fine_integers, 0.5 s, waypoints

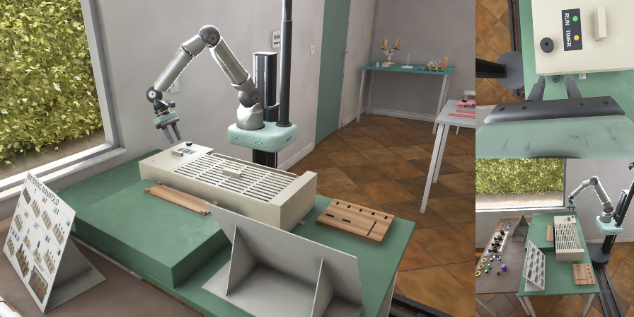R 463 -148 140, 2 47 -88, 100 -3 0, 40. Base. Camera 1563 928 688, -76 -51 -40, -54 84 -2
46349,-14777,14017,-19801,-19206,-4991,3953,0,0,0

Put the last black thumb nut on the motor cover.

46279,-14731,1158,-19986,-19048,-5037,3953,-2,10,1
